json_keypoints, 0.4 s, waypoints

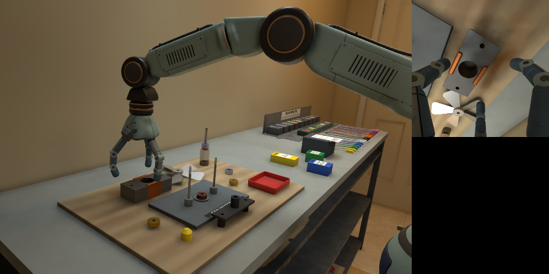R 628 206 73, -1 0 -100, 100 0 -1, 108, tips 0 -62 146, 53 31 147, -53 31 146. Base. Camera 44 697 353, 59 -77 -24, -78 -62 7
{"arm": {"points": [628.7, 205.8, 192.5, 564.1, 205.7, 72.9, 691.8, 206.1, 72.1], "thumb": [0.0, -62.1, 146.3], "index": [53.4, 30.9, 146.6], "middle": [-53.2, 31.4, 146.5]}, "base": [0.0, 0.0, 0.000]}

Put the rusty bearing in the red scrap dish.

{"arm": {"points": [628.9, 205.9, 209.5, 563.3, 205.7, 90.1, 692.5, 206.1, 89.0], "thumb": [0.0, -63.8, 147.0], "index": [55.1, 31.9, 146.6], "middle": [-54.8, 31.9, 146.5]}}
